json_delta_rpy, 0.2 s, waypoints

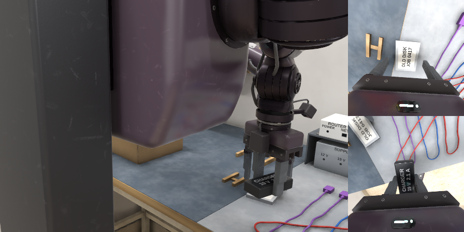R 302 -100 924, 0 0 -100, -30 -95 0, 44. L 484 -14 843, 0 0 -100, 10 -99 0, 94. Base. Camera -315 -377 1239, 73 63 -26, 65 -76 2

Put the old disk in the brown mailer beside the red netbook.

{"right": {"position": {"x": 0.1, "y": -0.1, "z": 0.3}, "grip": 0.32}, "left": {"position": {"x": 1.3, "y": 0.3, "z": -19.9}, "rotation": {"roll": 0.1, "pitch": 0.0, "yaw": 0.0}, "grip": 0.76}, "base": {"forward": 0.1, "left": 0.2, "turn_left": 0.0}}
